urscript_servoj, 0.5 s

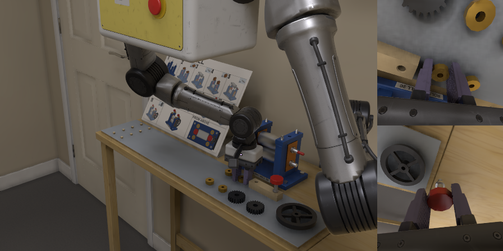R joints -14 33 -21 123 25 -96 4, 273 -261 138, 0 1 -100, 50 -87 0, 34. L joints 20 20 -77 93 24 -79 86, 285 36 24, 0 0 -100, -25 97 0, 24. Torso joints 625. Base. Camera -568 -680 668, 61 68 -40, 75 -67 1
servoj([-0.2404, 0.5824, -0.3595, 2.1531, 0.4345, -1.6680, 0.0648]) # right
rq_move(162) # right
servoj([0.3554, 0.3404, -1.3413, 1.6189, 0.4275, -1.3874, 1.5075]) # left
rq_move(190) # left
set_torso([0.625])
set_base([0.000, 0.000, 0.0000])

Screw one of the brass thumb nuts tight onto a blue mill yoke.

rq_move(255) # right
servoj([0.3872, 0.3749, -1.3351, 1.7691, 0.4611, -1.5042, 1.5495]) # left
rq_move(255) # left
set_base([0.000, 0.000, 0.0001])
